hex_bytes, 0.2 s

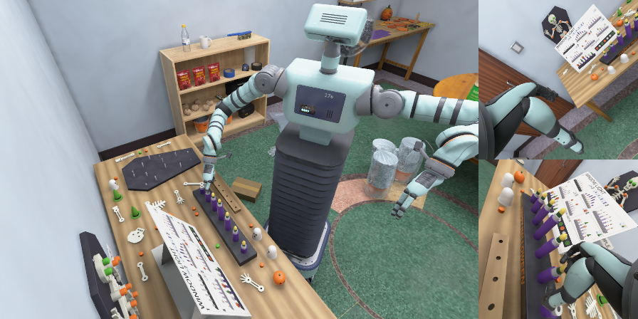R -143 860 818, -2 100 -1, -23 -1 -97, 28, tips 13 12 91, 13 67 91, 5 37 60. L 454 586 482, 0 100 0, 80 0 60, 81, tips 13 10 103, 18 -89 104, 3 -90 105. Base. Camera 957, -1 65 76, 100 2 0

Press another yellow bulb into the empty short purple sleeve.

80A7FA863800800800A7E80080080080080080080180380E7FA8137FE800800800000800800800800800800800800800800800800
